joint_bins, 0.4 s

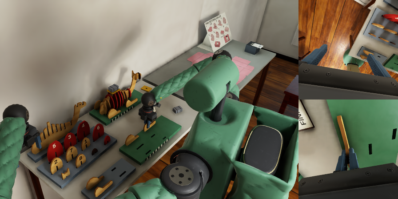R joints 81 77 -110 123 -109 67 -29, 547 -432 58, -1 1 -100, -98 19 1, 7. L joints 90 58 -81 112 93 -98 54, 719 306 383, 0 0 -100, 0 -100 0, 110. Torso joints 747. Base. Camera -80 812 1296, 36 -72 -59, -88 -47 4

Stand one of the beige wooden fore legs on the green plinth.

128 128 128 128 128 128 128 52 128 128 128 128 128 128 128 255 128 128 128 128
